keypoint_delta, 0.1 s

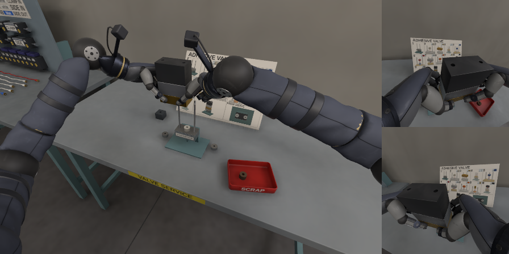R -19 267 469, -65 71 27, 39 1 92, 26, tips 15 18 124, 16 73 126, 7 45 63, -10 43 56, -22 41 51. L -67 267 490, 65 71 -28, -39 0 -92, 26, tips 15 -17 124, 15 -72 126, 6 -45 62, -10 -43 56, -22 -42 50. Base. Head 16 39. Camera 536, 0 63 78, 100 0 0

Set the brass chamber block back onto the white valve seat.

R518499536505499514493499487t502528493i503472492m500500500r500499500l501499500 L516498537506500514494500486t503471493i504528491m500500500r500501500l501500500 B500500500
